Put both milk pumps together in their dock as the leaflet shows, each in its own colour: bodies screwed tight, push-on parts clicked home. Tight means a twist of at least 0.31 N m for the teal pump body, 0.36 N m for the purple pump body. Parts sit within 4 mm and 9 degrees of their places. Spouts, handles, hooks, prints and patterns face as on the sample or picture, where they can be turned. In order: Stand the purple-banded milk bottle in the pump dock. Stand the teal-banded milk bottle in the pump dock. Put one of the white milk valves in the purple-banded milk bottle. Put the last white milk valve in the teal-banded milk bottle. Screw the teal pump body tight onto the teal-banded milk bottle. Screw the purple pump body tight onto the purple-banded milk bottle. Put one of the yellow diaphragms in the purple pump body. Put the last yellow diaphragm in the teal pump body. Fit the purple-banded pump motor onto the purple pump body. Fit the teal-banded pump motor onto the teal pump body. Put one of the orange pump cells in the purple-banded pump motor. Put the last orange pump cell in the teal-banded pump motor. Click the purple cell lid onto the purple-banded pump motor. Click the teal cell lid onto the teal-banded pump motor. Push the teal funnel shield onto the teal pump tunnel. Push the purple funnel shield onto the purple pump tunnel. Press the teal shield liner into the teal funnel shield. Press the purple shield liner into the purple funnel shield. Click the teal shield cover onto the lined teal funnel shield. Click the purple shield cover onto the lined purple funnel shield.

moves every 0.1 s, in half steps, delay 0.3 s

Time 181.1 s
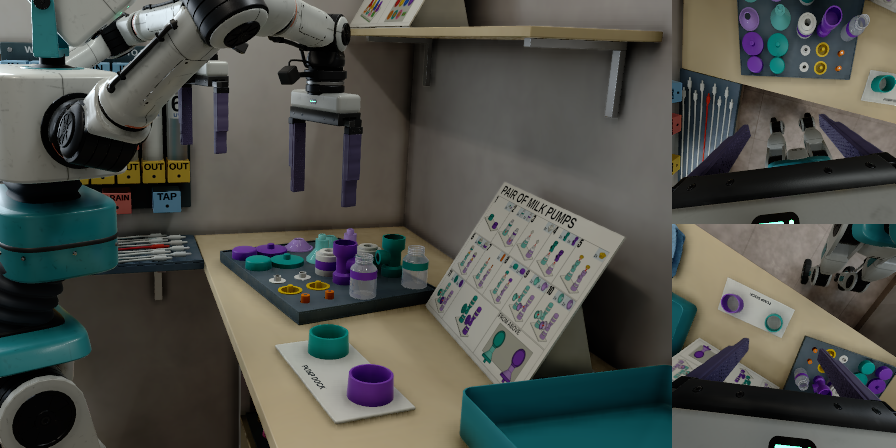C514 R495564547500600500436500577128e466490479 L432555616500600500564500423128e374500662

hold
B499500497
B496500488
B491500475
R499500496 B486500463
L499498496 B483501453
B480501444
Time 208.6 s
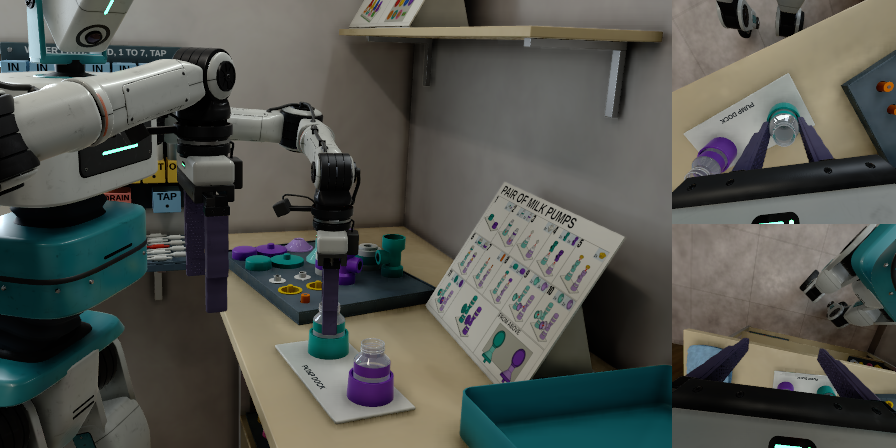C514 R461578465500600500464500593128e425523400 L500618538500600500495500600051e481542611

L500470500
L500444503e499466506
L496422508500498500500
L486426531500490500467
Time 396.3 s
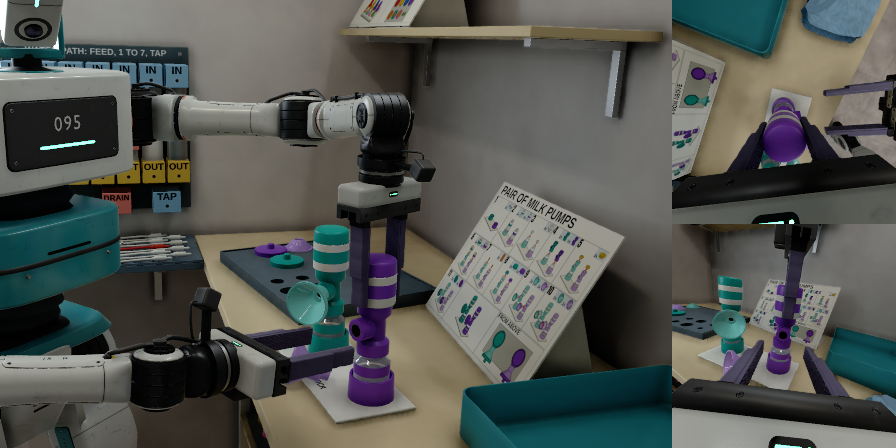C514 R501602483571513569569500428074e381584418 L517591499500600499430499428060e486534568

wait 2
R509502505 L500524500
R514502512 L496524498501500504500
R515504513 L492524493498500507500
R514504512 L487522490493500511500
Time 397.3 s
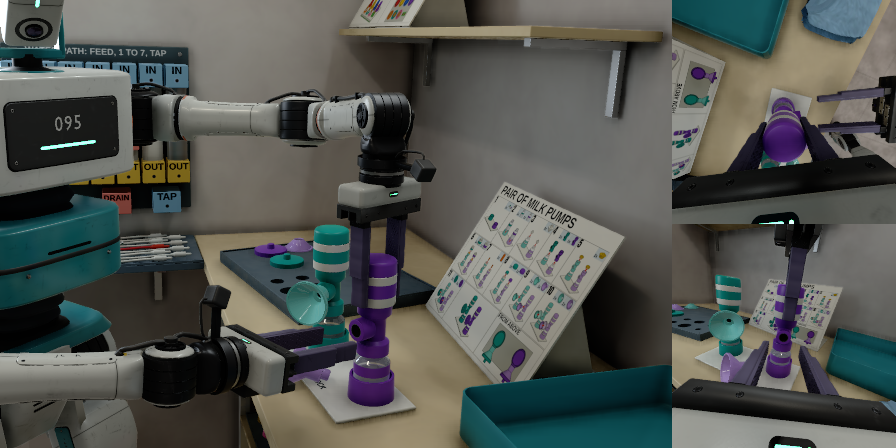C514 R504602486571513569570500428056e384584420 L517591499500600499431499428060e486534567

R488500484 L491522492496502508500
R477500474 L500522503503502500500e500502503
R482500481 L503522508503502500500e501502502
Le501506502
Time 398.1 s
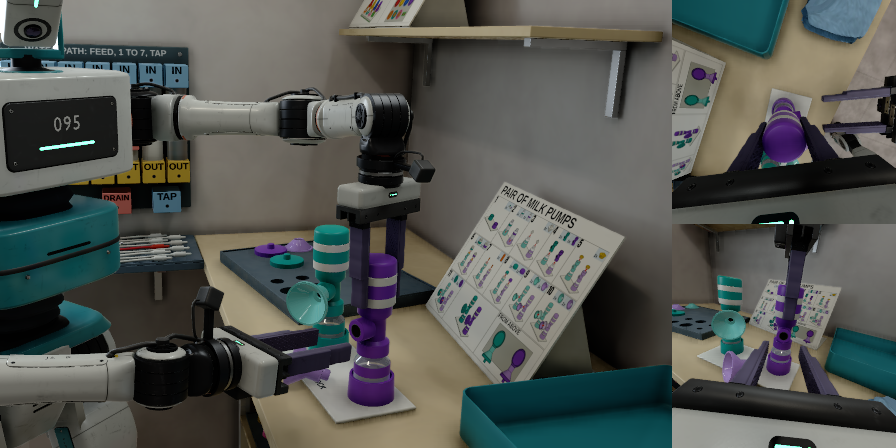C514 R502602484571513569569500428056e382584419 L517591499501600499430500428060e486533567

R514504512 L487522490495500509500
R514504512 L483522485491500512500
R513504510 L478522482490502516500
R512502509 L474522477486502518500
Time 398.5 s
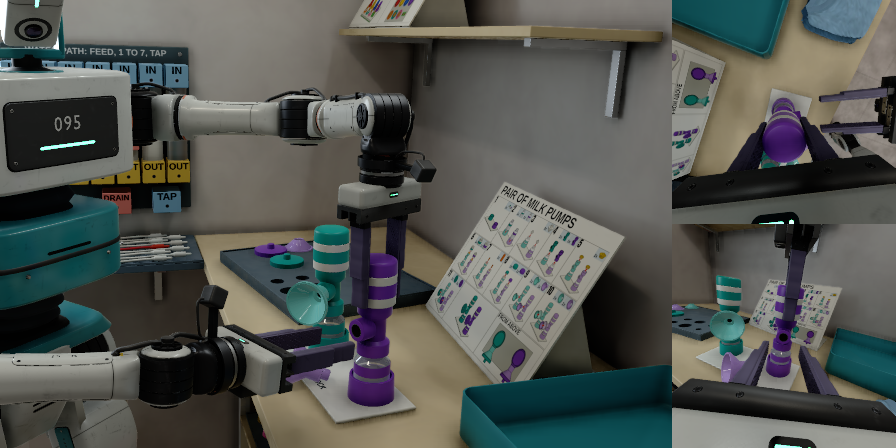C514 R503602485571513569569500428056e383584419 L517591499501600499430499428060e486534568

hold
R500502497 L477522480
R486500483 L489522493495502509500
R475498471 L501522504501502502500
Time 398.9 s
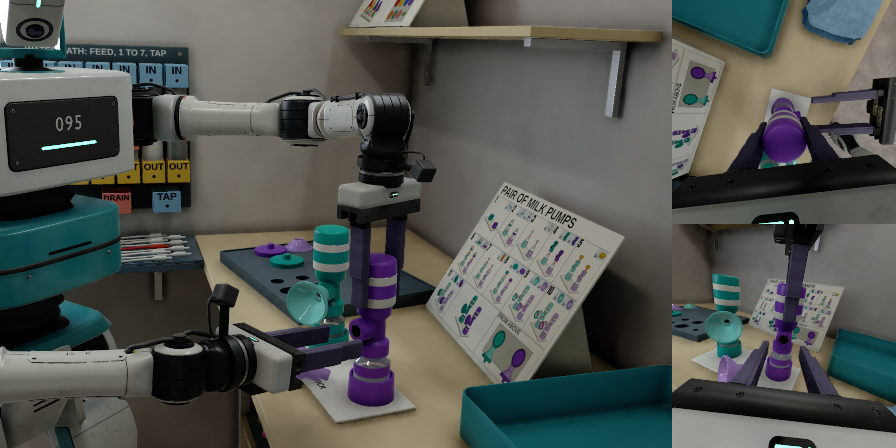C514 R506602488571513569570500428056e386584421 L517591499500600498431499428060e486534567

R481500479 L503520508503502500500
R495502494
hold
L501520504
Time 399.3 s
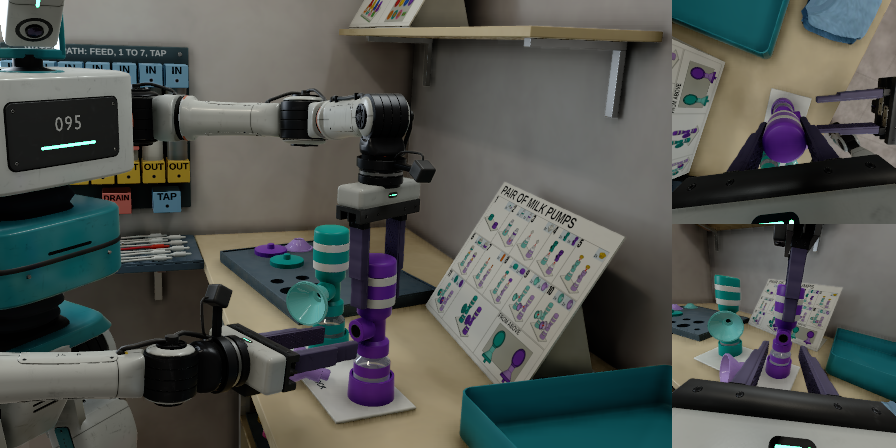C514 R503602485572513569569500428056e383584419 L517591499501600499431500428060e486534567

R499502496498500501500 L500520503
R486504485498502501500
R470506478498506501534
R459514489499516506500
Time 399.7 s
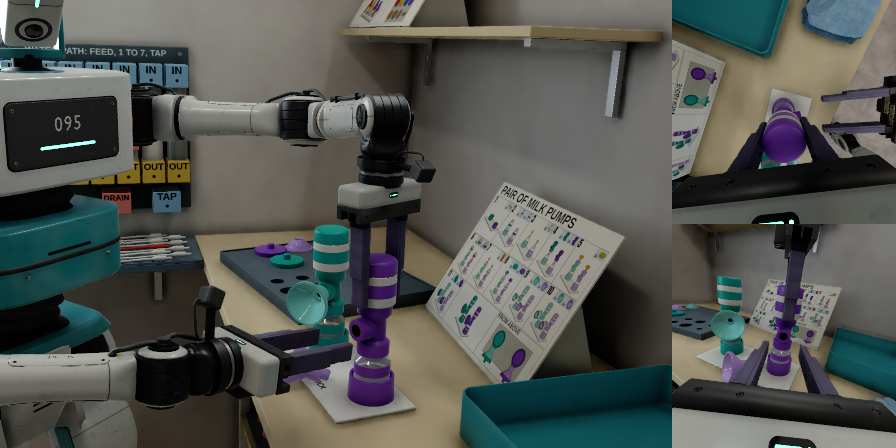C514 R502602484571513569569500428056e382584419 L517591499501600498430499428060e486534568

R456518509497526510500
R465516527497530510500
R477516533499530508500e541424468
R484522535497532510500e555450495
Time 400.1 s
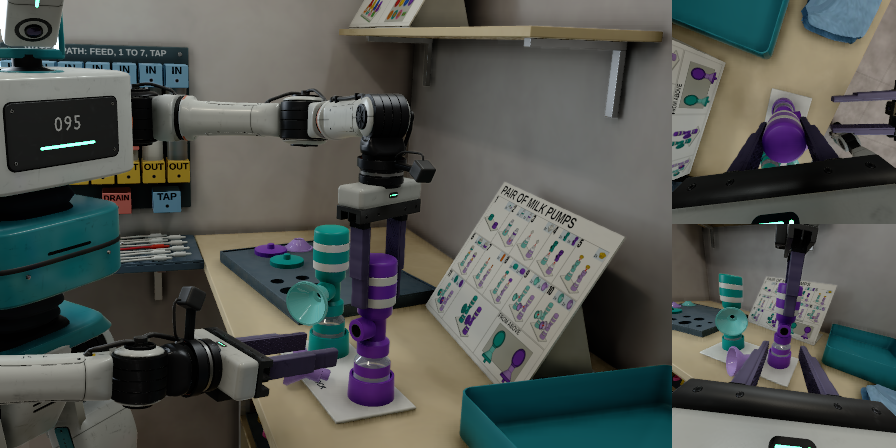C514 R496603481575516564565500424056e375583414 L517591499501600498430499428060e486534568

R484528541495534514500
R482528545495534514500
R480528546495536514500
R479526547495536514500
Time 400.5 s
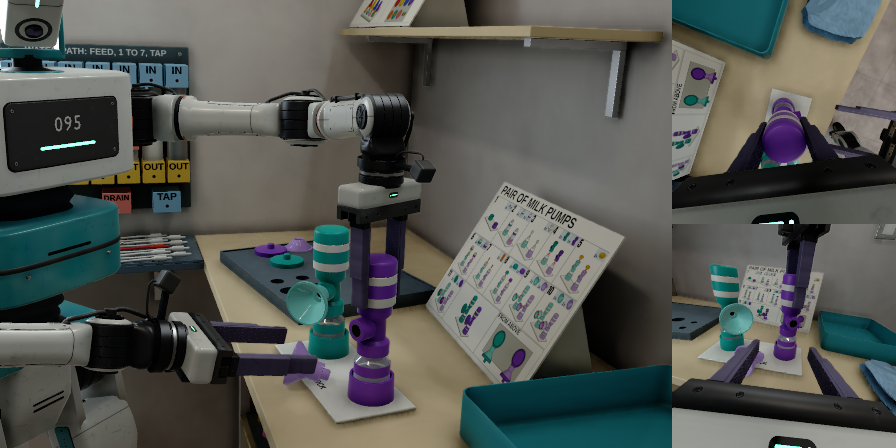C514 R489607489587522545545503411090e381569408 L517591499501600498430499428060e486534568

R479526547494536512500
R480524546494536512500
R479524544497538512500
R485524540496534511500
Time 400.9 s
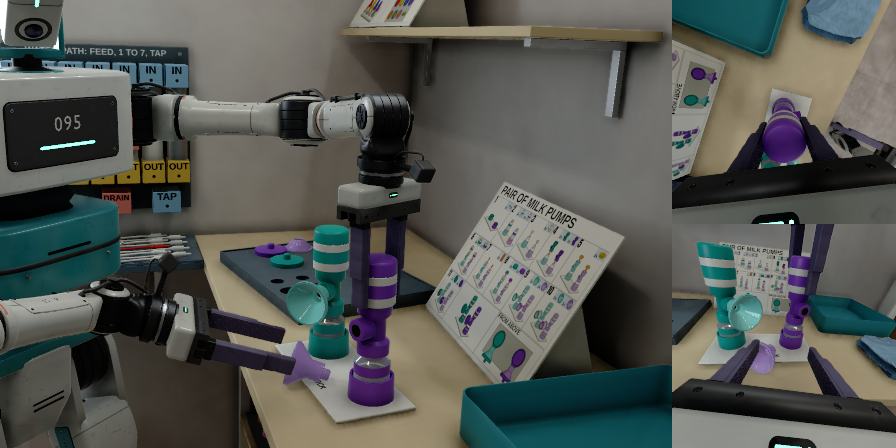C514 R485612499593532520520503402090e394574418 L517591499501600498430499428060e486534568

R498524530496526508500
R505518516499516506500
R505508506500508503500
hold
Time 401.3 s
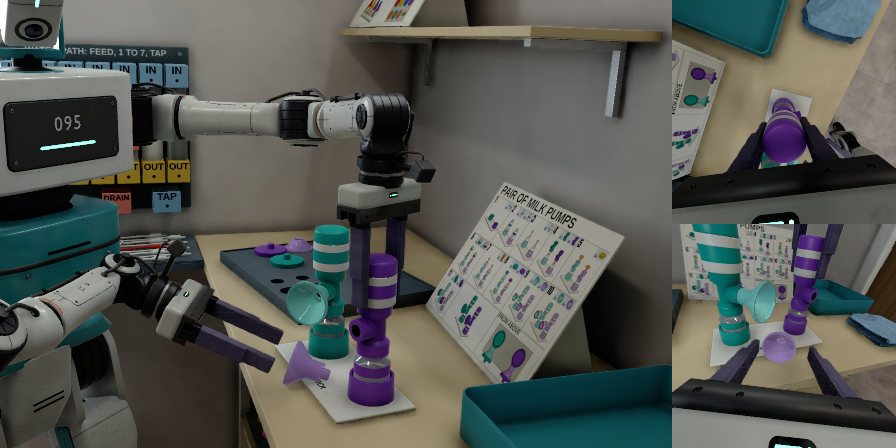C514 R480617509591540494493501400090e402586440 L517591499501600498430499428060e486534568

R502502499
hold
hold
R512506499
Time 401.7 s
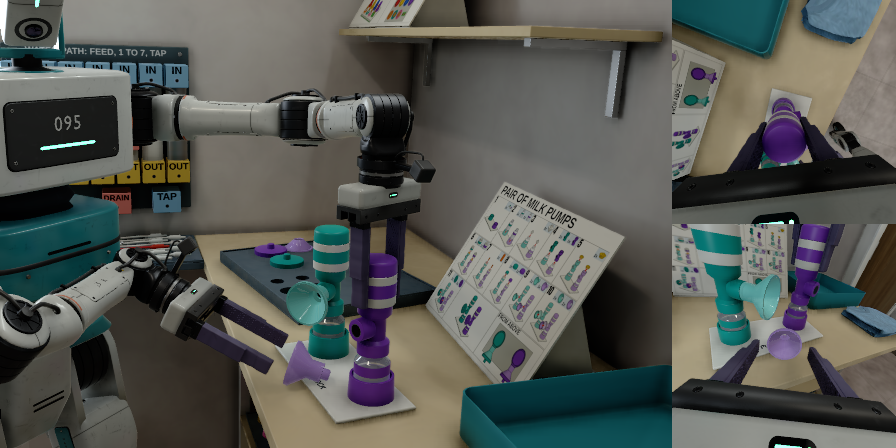C514 R481620512589542486485499401090e404588448 L517591499501600498430499428060e486534568

R522510496
R526514495502500499500
R526514495
R525512496
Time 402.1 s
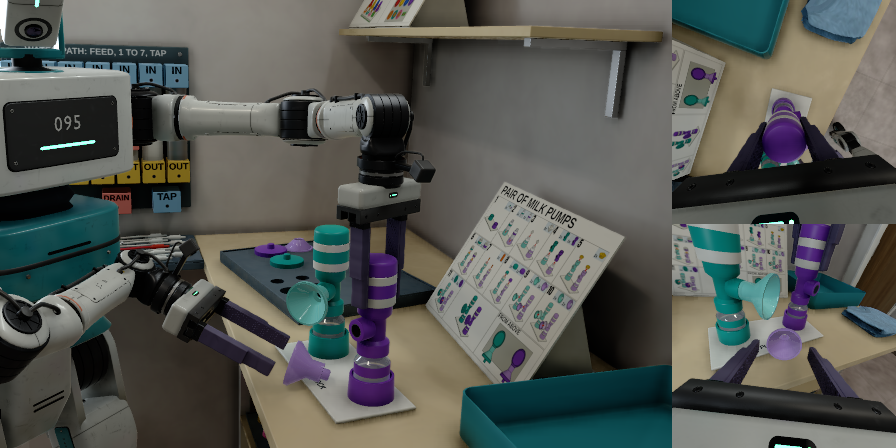C514 R482620512590542486485499401090e404588448 L517591499501600498430499428060e486534568

R520510497
R512506499
hold
hold
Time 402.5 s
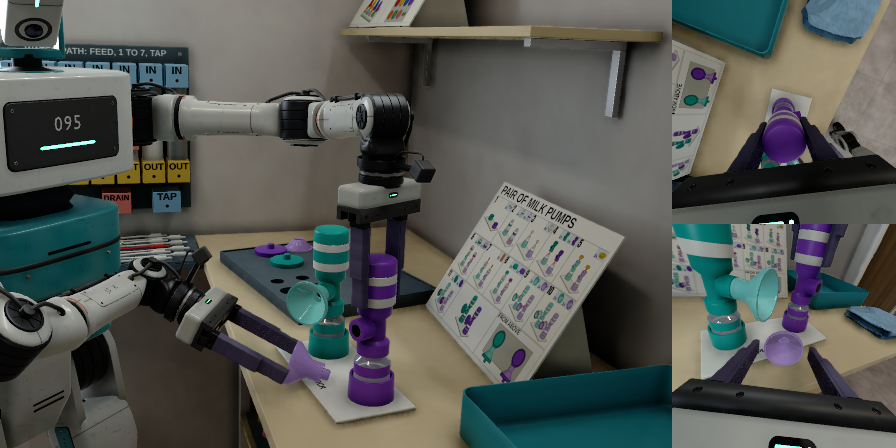C514 R487623510590542486485500401090e405588448 L517591499501600498430499428060e486534568

R500502500500500500470
hold
hold
hold
hold
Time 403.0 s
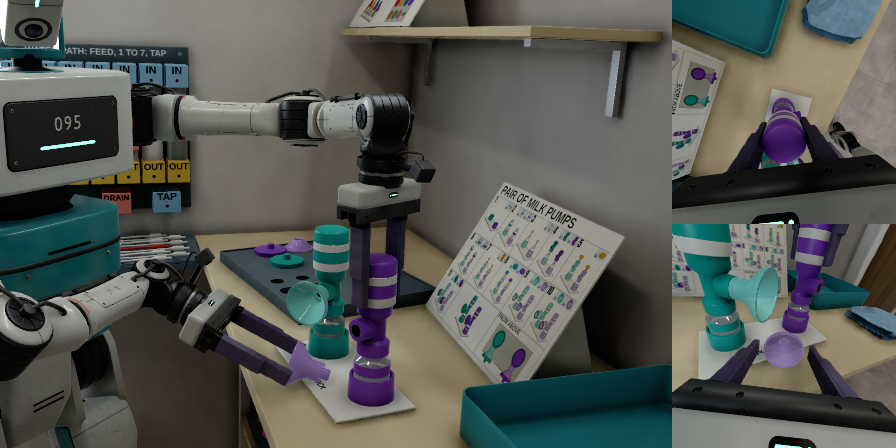C514 R488623510590542486485500401090e405588448 L517591499501600498430499428060e486534568

R503502500
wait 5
R501502502
hold
hold
hold
R490484500
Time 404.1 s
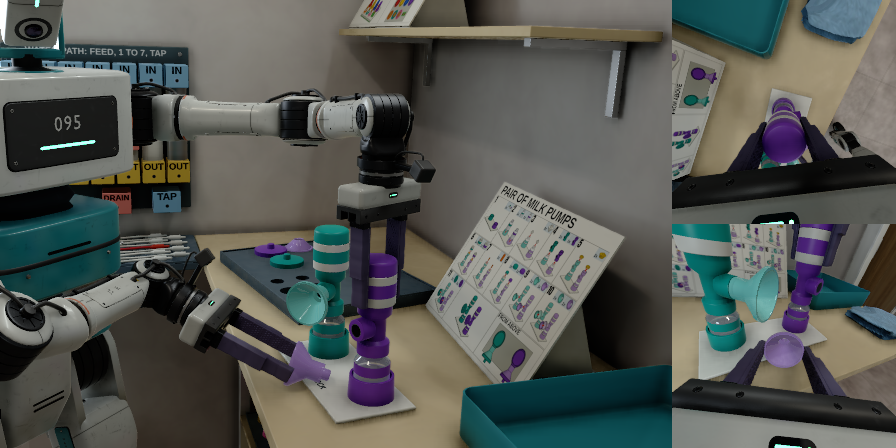C514 R488623511590542486485500401069e405588448 L517591499501600498430499428060e486534568

R480466498500496500500
R483452485500486497500
R491448472502476493500
R506456462503468490500
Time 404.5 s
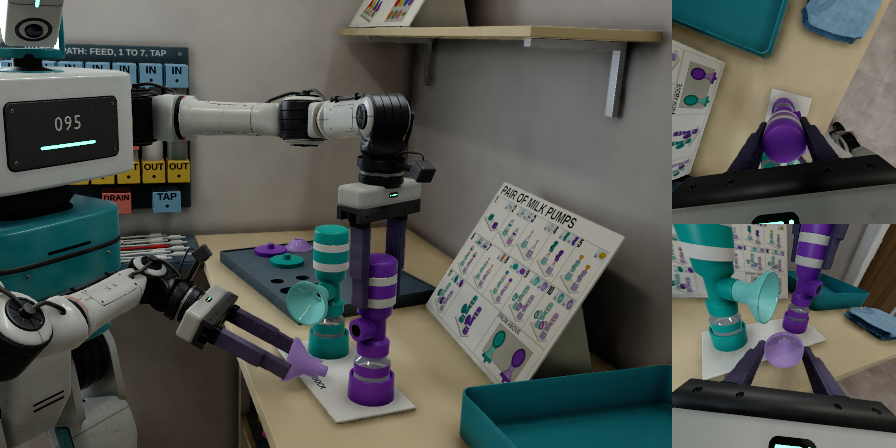C514 R486620511590542487486500401069e405588448 L517591499501600498430499428060e486534568

R517470456504466489500
R521480456504464489500
R524484456503464490500
R524484456503464490500
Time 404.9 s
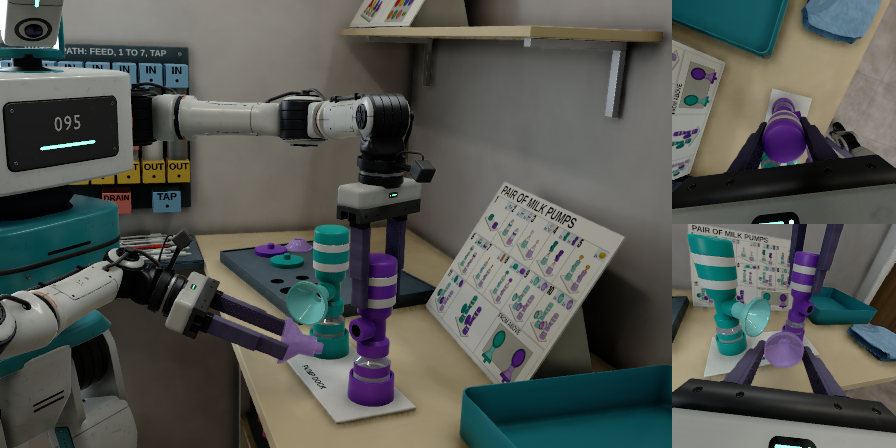C514 R485610504593537505505502400069e401581432 L517591499501600498430499428060e486534568

R522484457504464489500
R521484456504464489500
R519484457504464492500
R521484458504464492500
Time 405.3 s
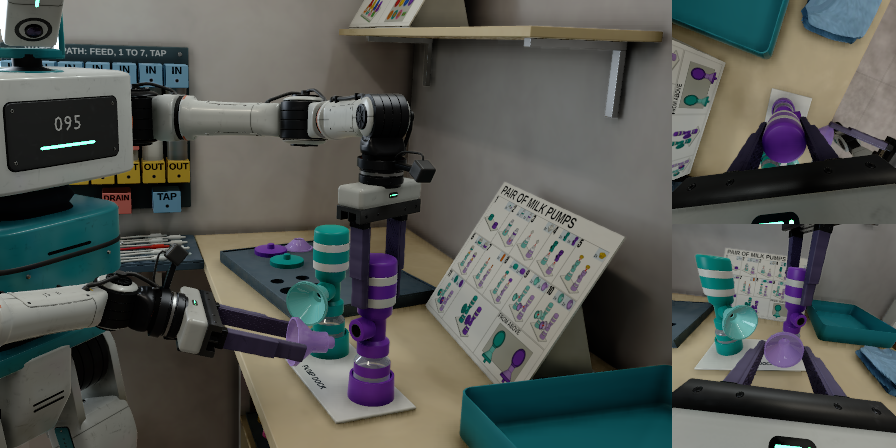C514 R490606494591529531532503405069e391569413 L517591499501600498430499428060e486534568

R522486463503464490500
R523492474501472492500
R524496489503480495500
R517496499503488498500
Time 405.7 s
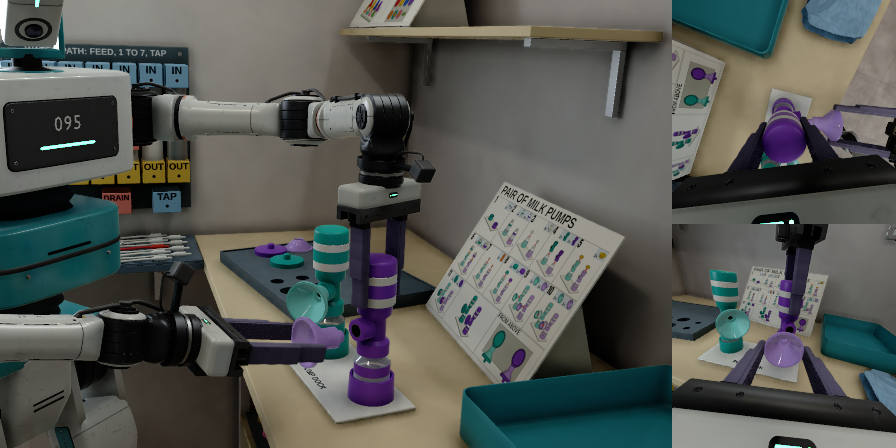C514 R494602485580521555556502417069e380568407 L517591499501600498430499428060e486534568

hold
hold
hold
hold
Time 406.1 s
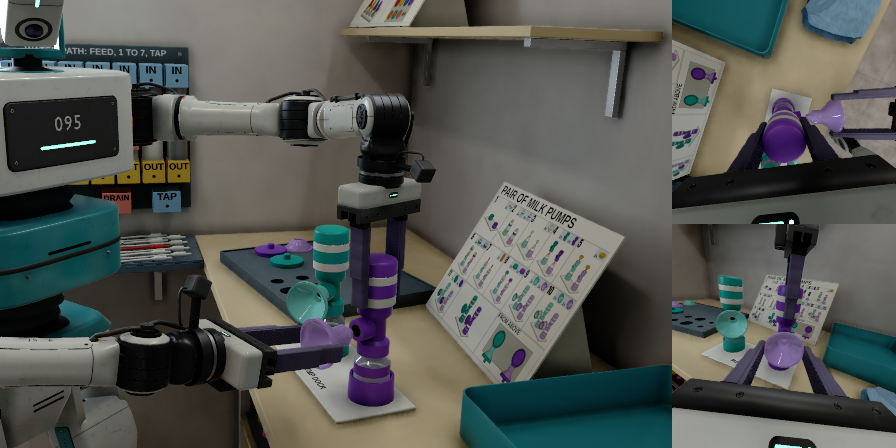C514 R498601482573518566567500426069e380575411 L517591499501600498430499428060e486534568

R505502503500502500500
R508502507
R509502508
R509502508
R509502508
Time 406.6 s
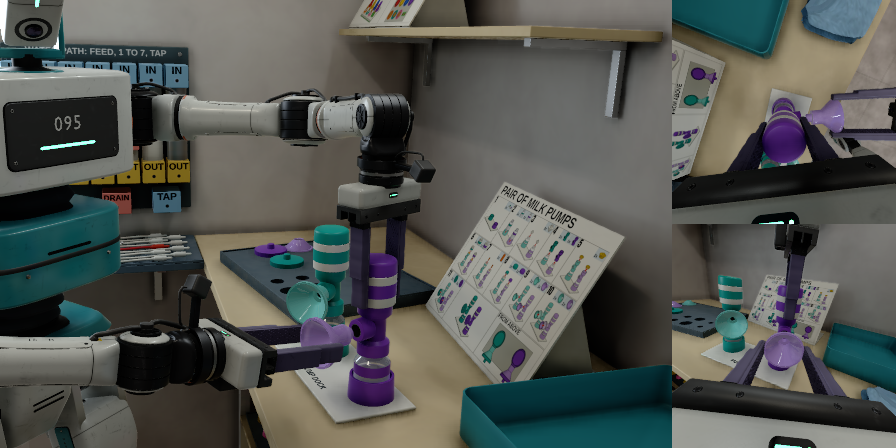C514 R498601482574518565566500425069e380575411 L517591499501600498430499428060e486534568

R511500507
R509500505
R509502505
R508502507
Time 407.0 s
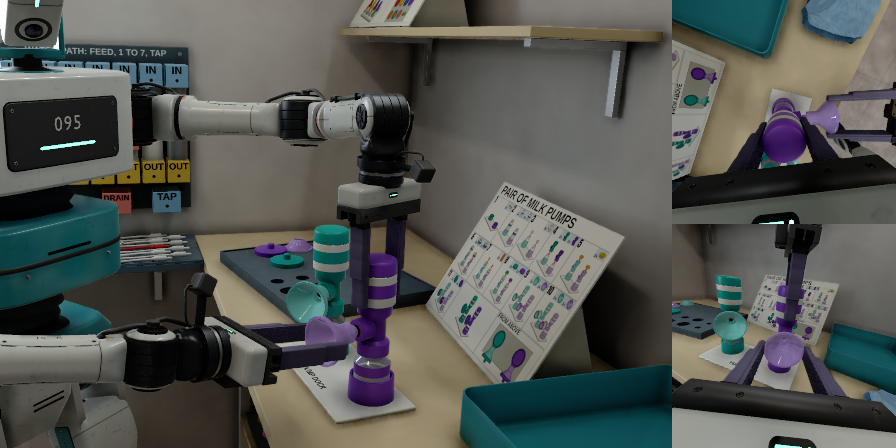C514 R500601484574518565566500425069e382575412 L517591499501600498430499428060e486534568

R505502503500500500500
hold
hold
R508502507 L498520501502500503500
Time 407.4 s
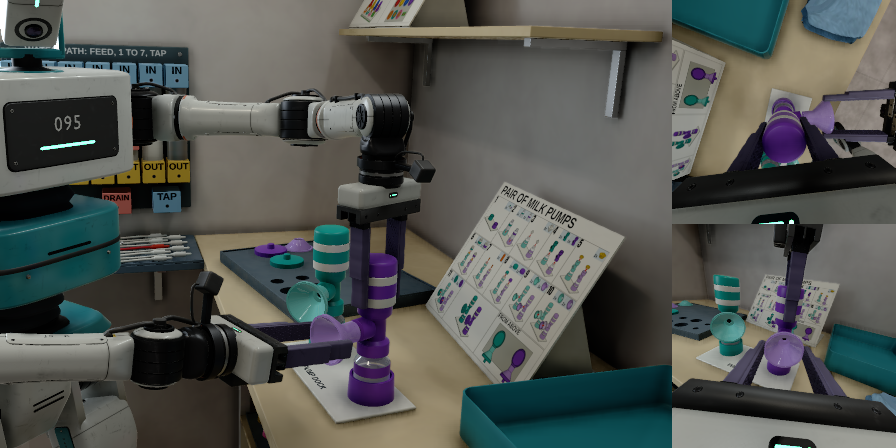C514 R501601485574518565566500425069e383575413 L517591499501600498430499428060e486534568

R515502513 L495520497499500506500
R517502515 L488520491496500508500
R519502518 L480520485494502512500
R520502520 L479520483494502512500
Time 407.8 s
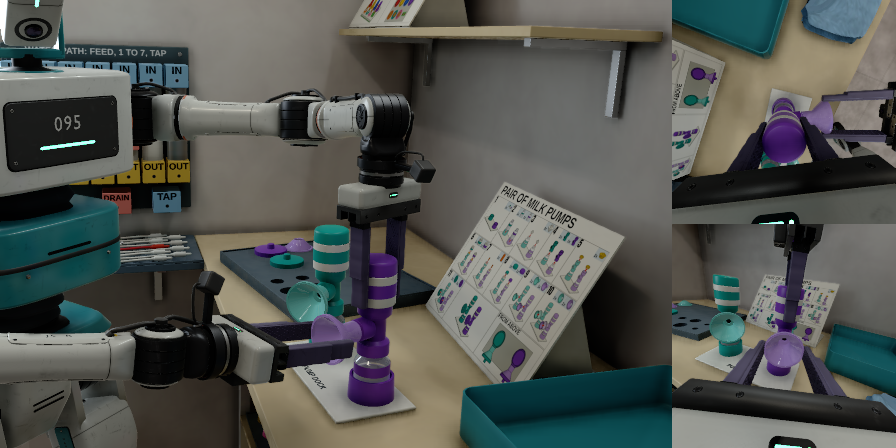C514 R502601486574517565566500425069e384576413 L517591499500600498430499428060e486534568

R516502518 L480520485
R507502509 L488520491498502507500
R500502503 L496520498504502502500
R500500503 L498520501504502502500
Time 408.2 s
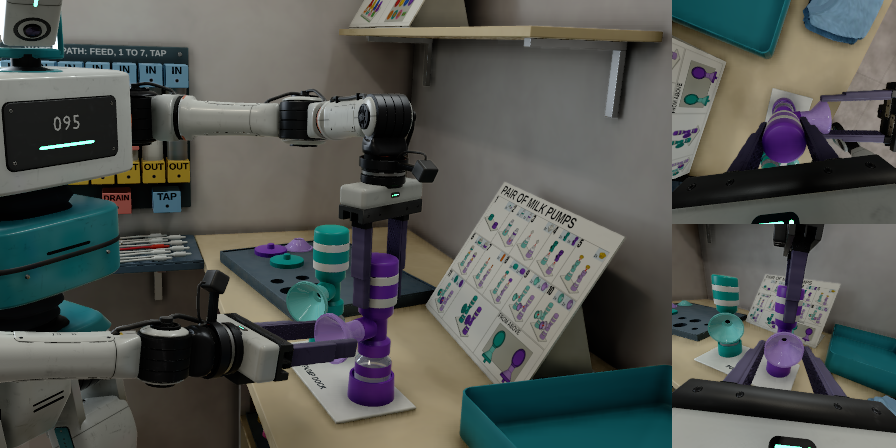C514 R503601486574518565566500425069e385575414 L518591499500600498431499428060e486534568

R501500502
hold
hold
L498508501
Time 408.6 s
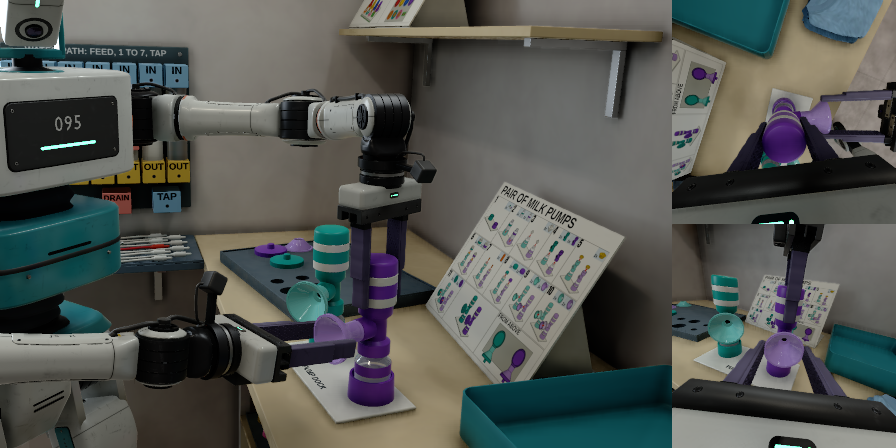C514 R502601486574517565566501424069e384576414 L517591499501600499430500428060e486534567

R501500502500498500514 L498498501503500500518
L497496502
hold
R500502500
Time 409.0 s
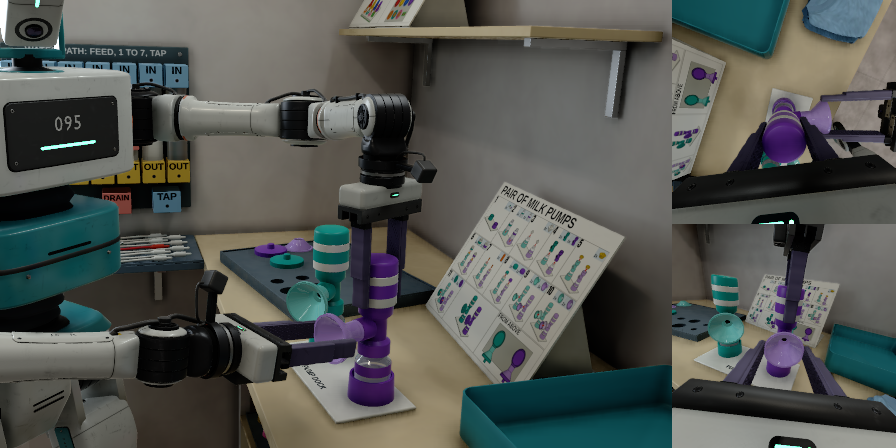C514 R502601486574518565566500425069e385576413 L517591499500600499430499428060e486534567

R498502497 L500498500
R485498484 L503480500
R469492471501500502507 L500456500
R451482457506498508500 L499426498e495458491
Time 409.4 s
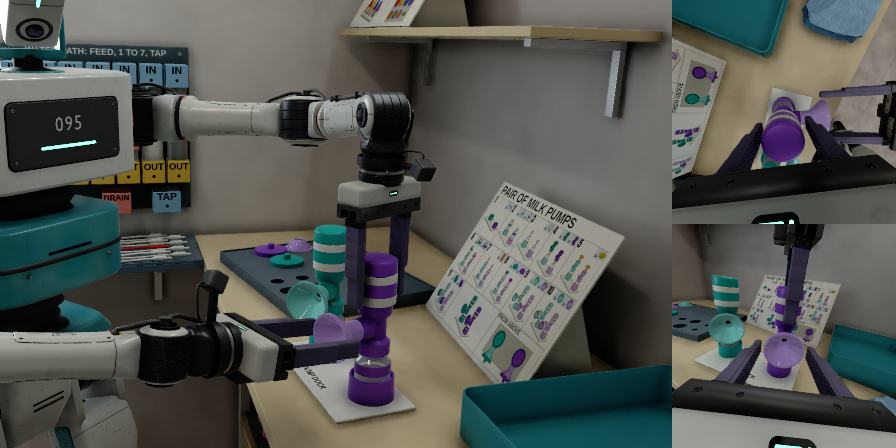C514 R502601487574517565566500425083e385576413 L517591499500600500430500428078e486534567

R439472448512496516500 L500408503500500500475e495446487
R443468450516492523500 L498400517500496500500
R452468461519490528500 L496410537500490500500e494450522
R461468470521490530500 L494448571500482500500e499462564
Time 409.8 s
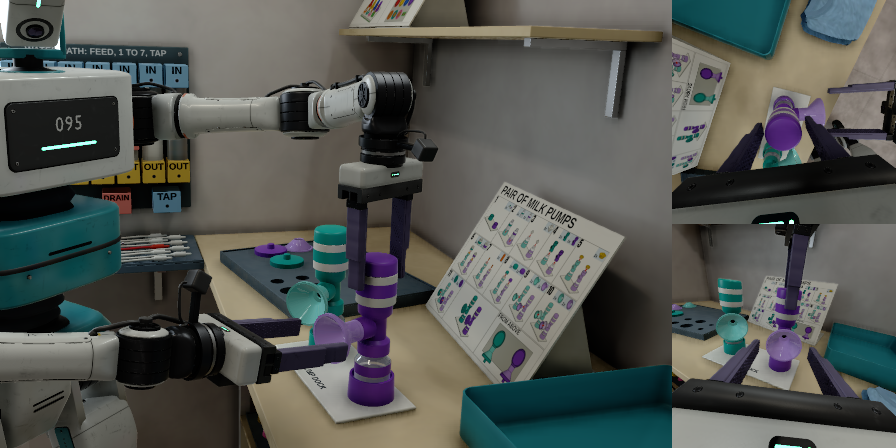C514 R496599481573518566567504425090e378573409 L517581499500600500430500428078e486529566

R463466473521490530500 L490488597501476502500e498476601
R467466475519490531500 L488514608501474502500e493492615
R467468475519490531500 L488524608501474502500
R466468473521490530500 L487526607500472503500
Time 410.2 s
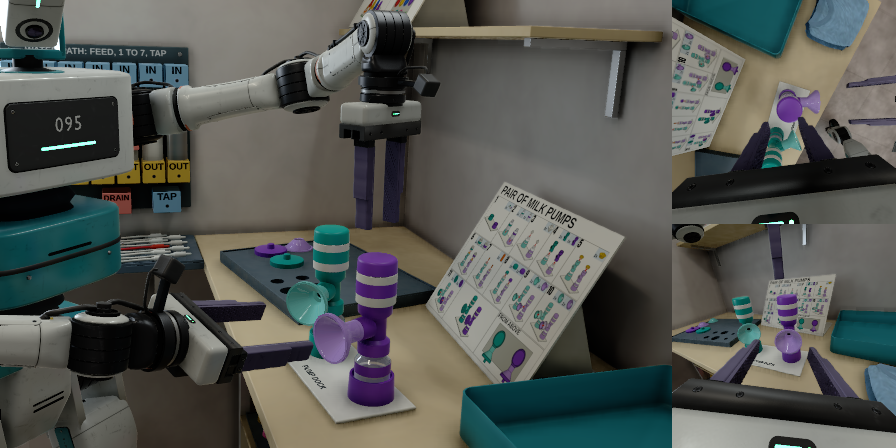C514 R485591471565522573568527432090e370563401 L516563508501600500436500423053e485518573

R466468473521492530500 L487528607500472503500
R466466473519492528500 L488526608501474502500
R466466473519490528500 L490524607501474502500
R466466473521490530500 L489524605500472500500
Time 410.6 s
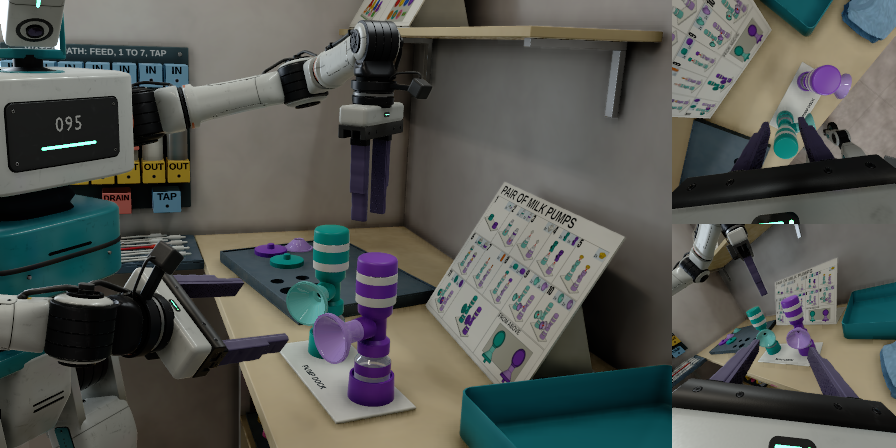C514 R477584466554524581563552443090e368555398 L514567531500600500453500412053e483520597

R466466473521490530500 L489526605500472500500
R466464473521490530500 L487526607501474502500
R466464473521490530500 L488526608501474502500
R468464472521490530500 L490526607501474502500
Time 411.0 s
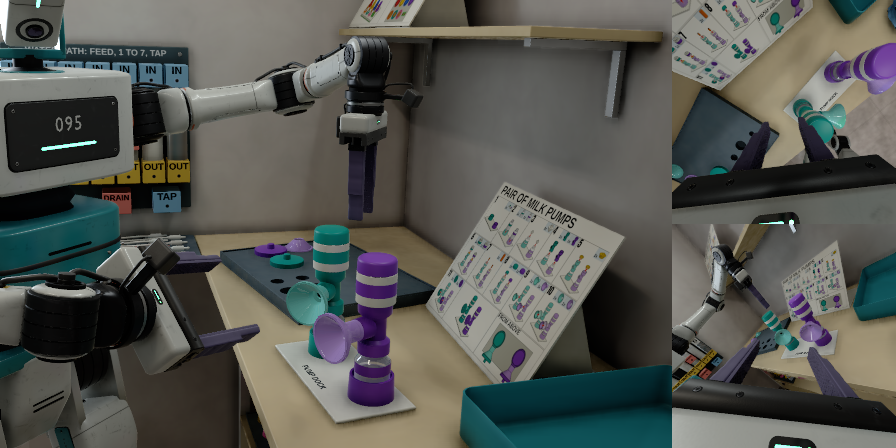C514 R470576460543522588552573456090e366551397 L512573555500600499472499404053e475526618

R467464475519490531500 L489524605501474502500
R467464475518490529500e503480498 L489524605503474500500
R468464472519492528500 L487524607503472500500
R468462472521492530500 L488526608501472502500
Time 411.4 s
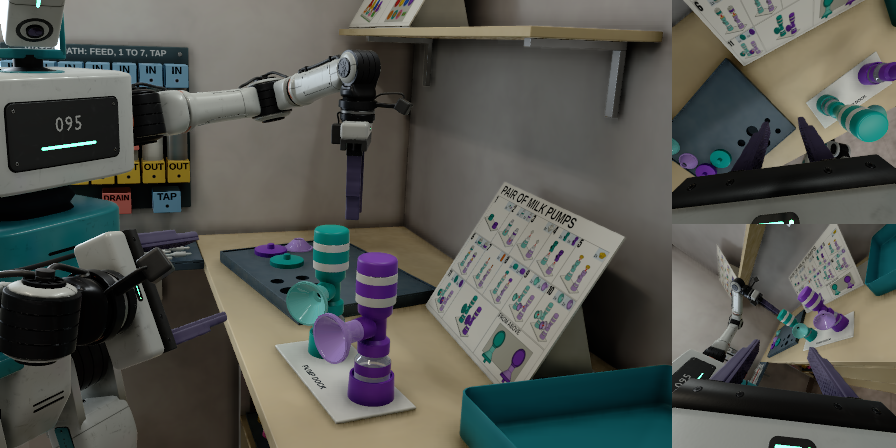C514 R462568453532516593536589473090e366548396 L509579579500600499493499400053e462531635

R468464472521490530500 L490526607500474500500
R472468474517490525500 L489524605502474499500
R477474480513492520500 L487524607503472500500
R487484490510496513500 L490524607500472500500e452514517
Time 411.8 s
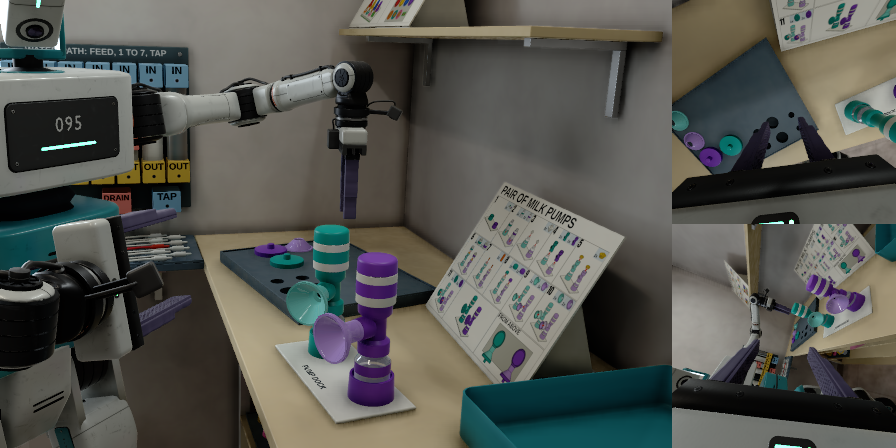C514 R455560447523507597515598489090e366545396 L507584603500600500514500401053e448535645

L490526607500474500500e457516513
R500500500 L489526605500474500500
L489524605503474500500
L488524608503472500500
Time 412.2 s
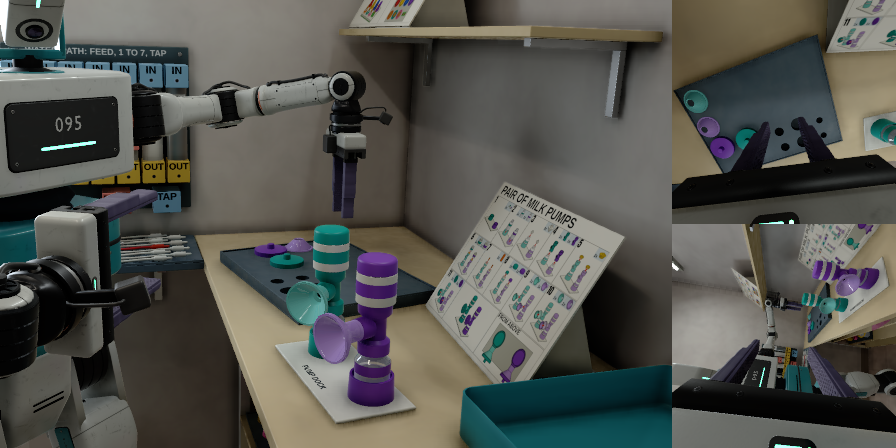C514 R450554443518500598500600500090e366544396 L504590626500600500534500406053e435538651

L490524607502472499500
L489526605502474499500
L487526607503474500500e500504500
L490526607502474499500e512504499
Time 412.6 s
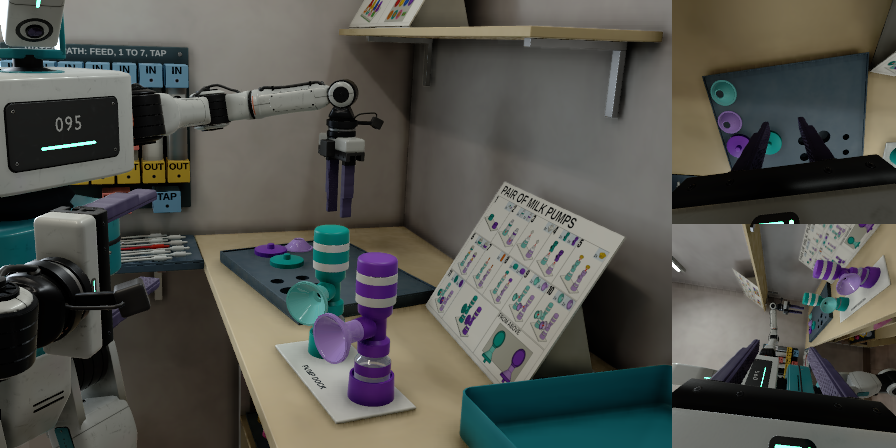C514 R450554443518500598500600500090e366544396 L502595650499600500552500415053e428539653

L492528603502474499500e519502495
L492542590502476499500
L494556571502482499500
L496554544503490500500
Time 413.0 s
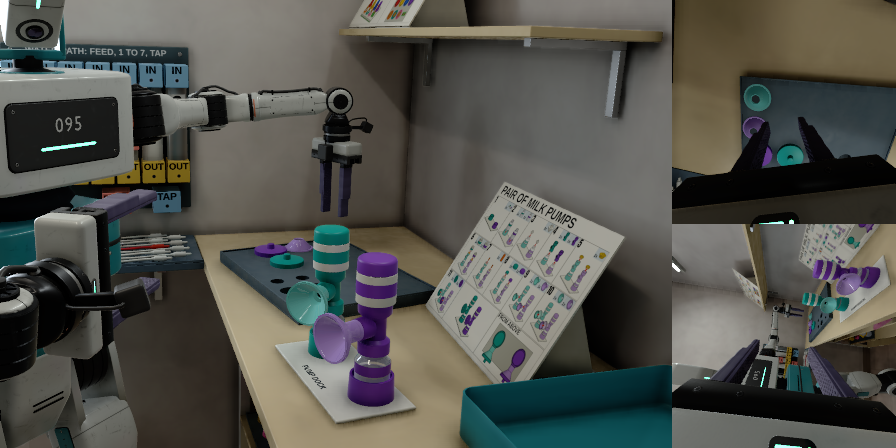C514 R450554443518500598500600500090e366545396 L499601674500600499569500427053e428539653

L502542519503496500500
L504522505
hold
hold
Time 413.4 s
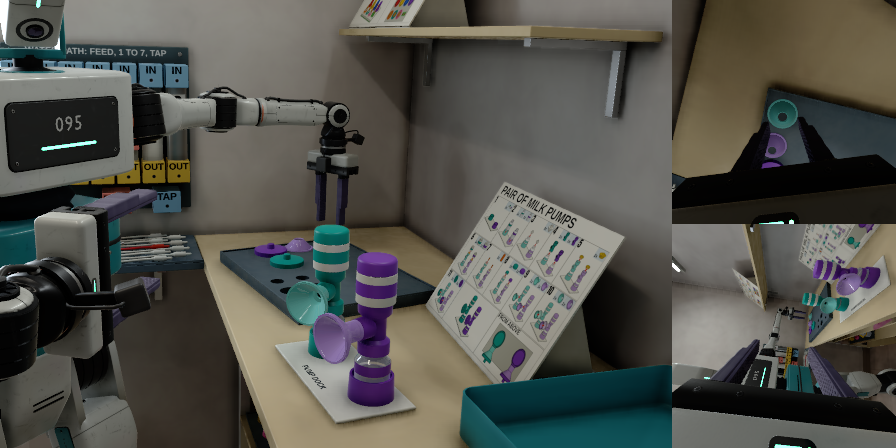C514 R450554443518500598500600500090e366544396 L497612690500600499578500438053e433539651

hold
L500502500
hold
R498498501
hold
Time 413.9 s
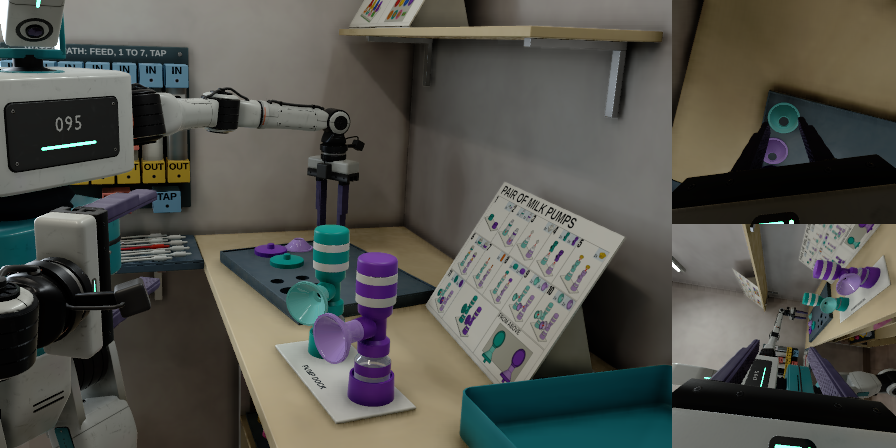C514 R450554443518500598500600500090e366544396 L498614690500600500578500438053e434540651

R499498498
hold
hold
L500514500
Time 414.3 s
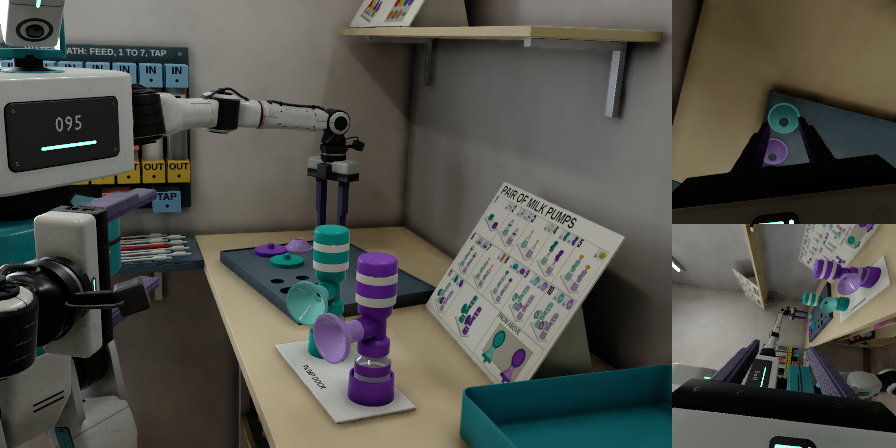C514 R449554443517500598500600500090e366544396 L498615690500600500578500438053e434540651

L502528499
L503534498
L505534496
L513520490
L520506484
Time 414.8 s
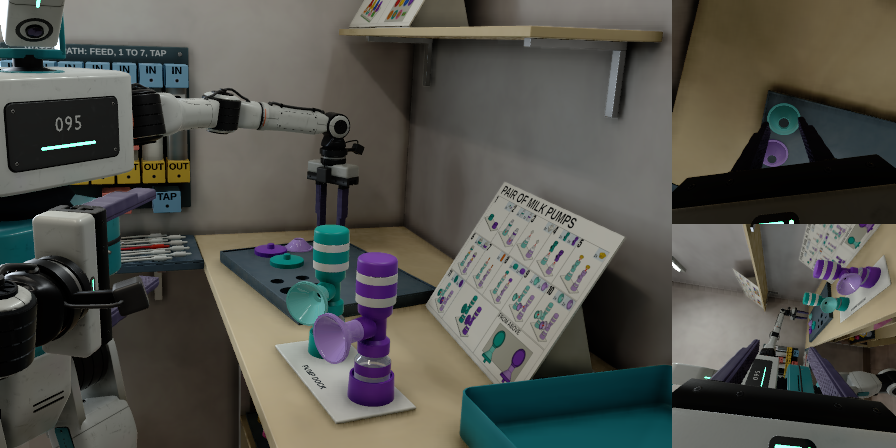C514 R449554443518500598500600500090e365544396 L498618690500600500578501438053e435540651

L520502484
L517500486499500498530
L511500491
hold
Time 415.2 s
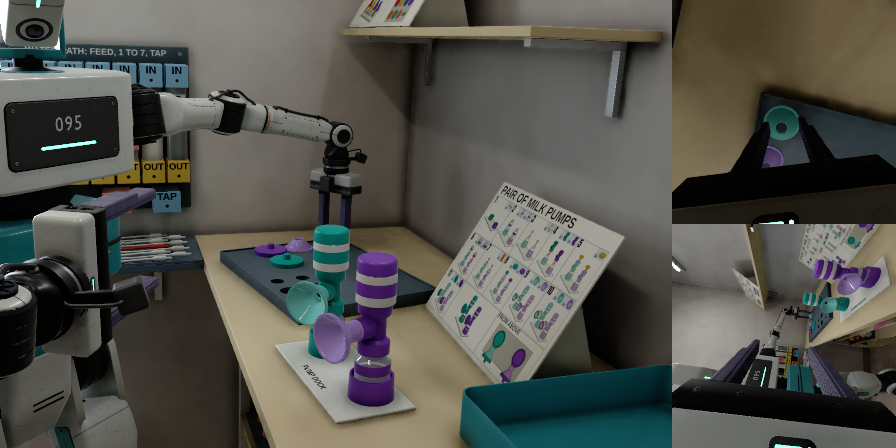C514 R449554443518500598500600500090e365544396 L500622688500600500578501438053e438540650

hold
hold
hold
hold
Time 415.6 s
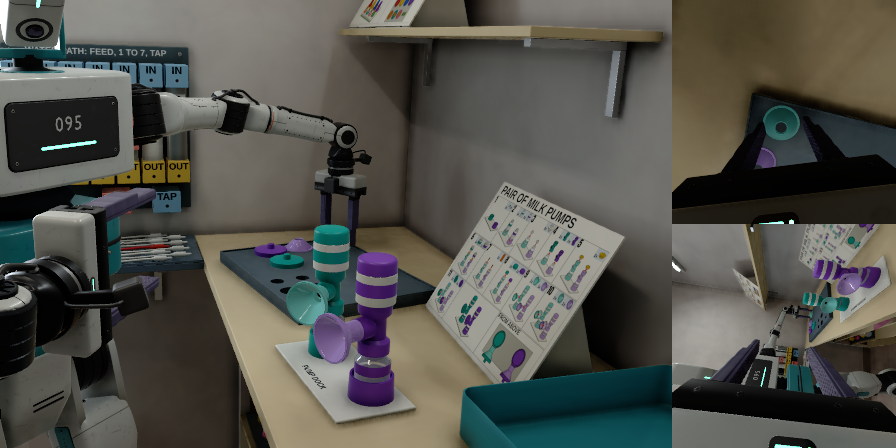C514 R449554443518500598500600500090e365544396 L503622686500600500578500438080e439540649

L498506501
L495514504
L495516504
L498514501
hold
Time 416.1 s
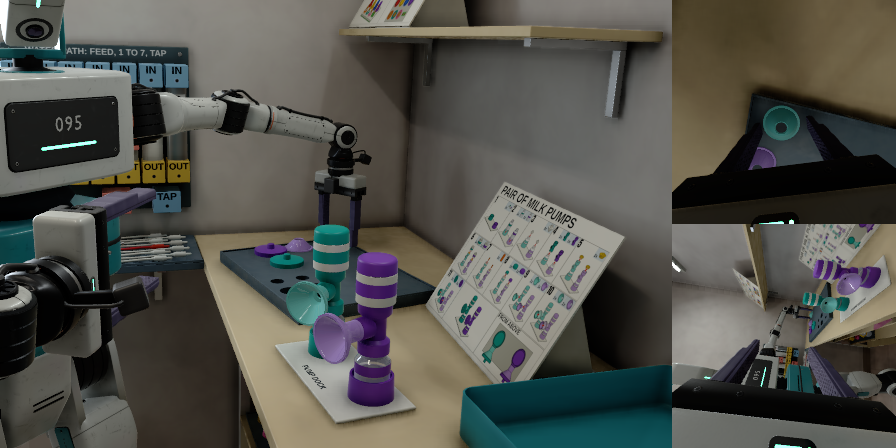C514 R449554443518500598500600500090e365544396 L503623686500600500578500438083e439540649

hold
hold
L500502500500500500477
hold
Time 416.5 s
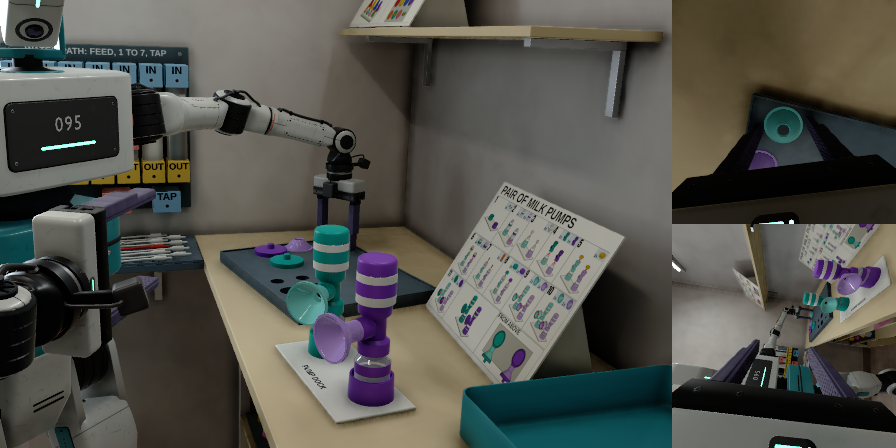C514 R449554443518500598500600500090e365544396 L502625687500600500578500438083e440540649

hold
hold
hold
hold
hold
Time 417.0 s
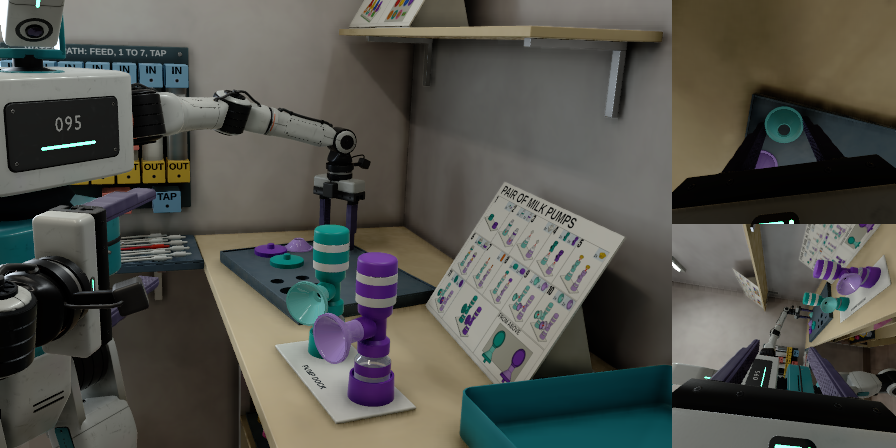C514 R449554443518500598500600500090e365544396 L502625687500600500578500438068e440540649

hold
L500482497
L499462488497500500500
R500500500 L492446463493500501500
L486438437487500503500
L482448415482500504500e459508512
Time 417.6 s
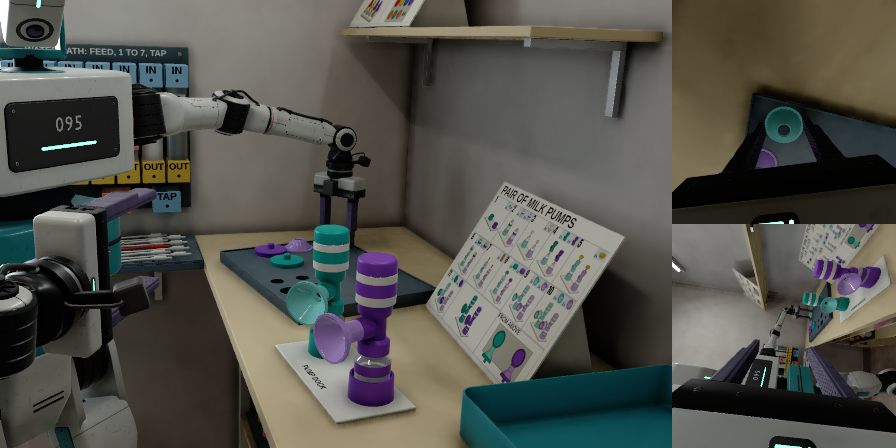C514 R449554443518500598500600500090e365544396 L502623686500600500578500438068e439540649

L478466398481500505500e459516509
L476474389478500504500
L477476386477500506500
L475476387477502506500
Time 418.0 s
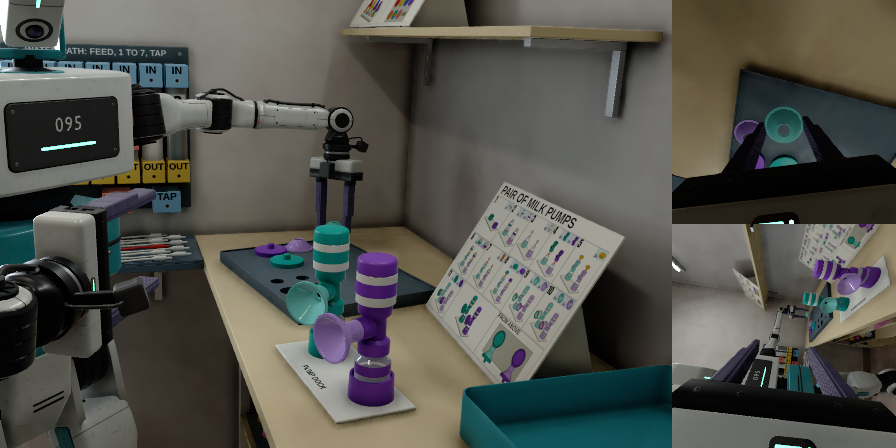C514 R449554443517500598500600500090e366544396 L499611671499600491578495438068e430540652

L476476389477502503500
L478476388477500503500
L477474386475500504500e486514501
L477474386477500506500e487516500
